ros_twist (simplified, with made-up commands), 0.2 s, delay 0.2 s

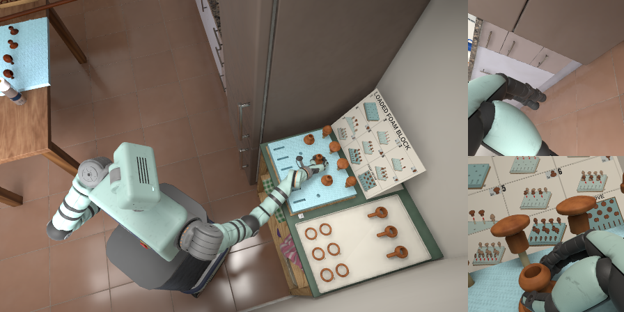R 673 -396 908, 82 29 -49, 34 -94 2, 19, tips 16 25 104, 20 55 105, 8 59 105. L 81 385 692, 17 29 -94, -98 7 -16, 81, tips 13 10 103, 18 -89 104, 3 -90 105. Base. Camera -14 -432 2216, 33 26 -91, 57 -82 -3

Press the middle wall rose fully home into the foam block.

right_twist: {linear: {x: 0.005, y: -0.001, z: 0.019}, angular: {x: 0.00, y: 0.00, z: 0.00}}
right_gripper: {position: 0.004}
right_thumb: {thumb_x: 0.000, thumb_y: -0.004, thumb_z: 0.005}
right_index: {index_x: 0.000, index_y: 0.000, index_z: 0.000}
right_middle: {middle_x: 0.001, middle_y: 0.007, middle_z: 0.005}
left_twist: {linear: {x: 0.006, y: -0.003, z: 0.001}, angular: {x: 0.00, y: 0.00, z: 0.00}}
left_gripper: {position: 0.081}
left_thumb: {thumb_x: 0.000, thumb_y: 0.000, thumb_z: 0.000}
left_index: {index_x: 0.000, index_y: 0.000, index_z: 0.000}
left_middle: {middle_x: 0.000, middle_y: 0.000, middle_z: 0.000}
cmd_vel: {linear: {x: 0.000, y: 0.000}, angular: {z: 0.00}}
